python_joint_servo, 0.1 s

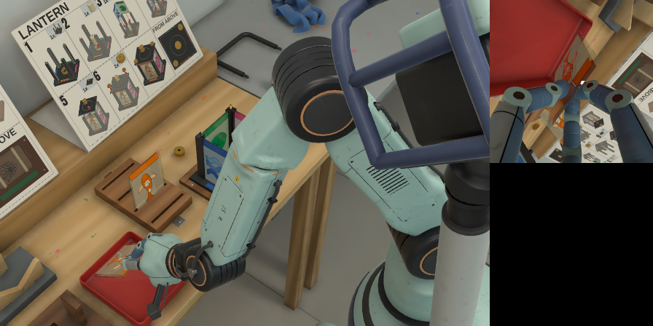R joints -29 20 134 -119 43 156, 458 115 112, 73 -22 -64, 62 -18 77, 0, tips 0 -10 146, 5 4 145, -5 4 146. Torso joints 235. Base. Camera 59 656 1099, 22 -63 -74, -94 -33 0
arm.servo_j([-0.509, 0.345, 2.338, -2.070, 0.747, 2.721])
arm.gripper.move(0.000)
arm.move_thumb(0.000, -0.010, 0.146)
arm.move_index(0.005, 0.004, 0.145)
arm.move_middle(-0.005, 0.004, 0.146)
torso.move(0.235)
base.move(0.000, 0.000, 0.000)

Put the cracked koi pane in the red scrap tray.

arm.servo_j([-0.497, 0.405, 2.335, -2.138, 0.774, 2.797])
arm.gripper.move(0.019)
arm.move_thumb(0.000, 0.009, 0.134)
arm.move_index(-0.019, -0.011, 0.126)
arm.move_middle(0.018, -0.011, 0.126)
